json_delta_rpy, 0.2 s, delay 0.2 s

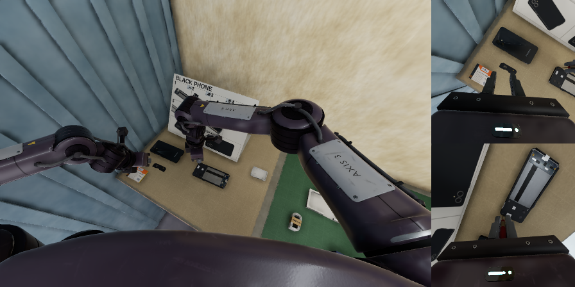R 469 115 907, 0 0 -100, -98 -19 0, 10. L 403 321 971, 45 4 -89, 9 -100 0, 30. Base. Head 5 54. Camera 126 9 1509, 58 5 -81, 9 -100 0

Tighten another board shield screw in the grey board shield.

{"right": {"position": {"x": -0.4, "y": 0.4, "z": -0.1}, "rotation": {"roll": 0.0, "pitch": -0.1, "yaw": -23.6}, "grip": 0.00}}
